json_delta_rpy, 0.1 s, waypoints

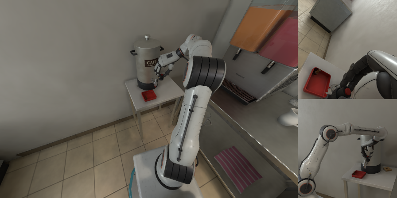R 638 -157 230, 23 6 -97, 18 98 10, 21, tips 22 44 176, 33 85 178, 8 87 178, -14 61 80, -31 59 72. Base. Camera 17 133 692, 64 -19 -74, -28 -96 0

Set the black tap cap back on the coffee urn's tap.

{"arm": {"position": {"x": 18.7, "y": 31.3, "z": 3.1}, "rotation": {"roll": 0.2, "pitch": 2.5, "yaw": 17.5}, "grip": 0.05, "thumb": {"thumb_x": 0.5, "thumb_y": 11.4, "thumb_z": -2.9}, "index": {"index_x": -0.7, "index_y": -4.2, "index_z": -1.5}, "middle": {"middle_x": 0.4, "middle_y": -4.1, "middle_z": -1.8}, "ring": {"ring_x": -0.2, "ring_y": 0.4, "ring_z": -0.3}, "little": {"little_x": 0.8, "little_y": -0.5, "little_z": 0.4}}, "base": {"forward": -0.7, "left": 0.6, "turn_left": 0.0}}
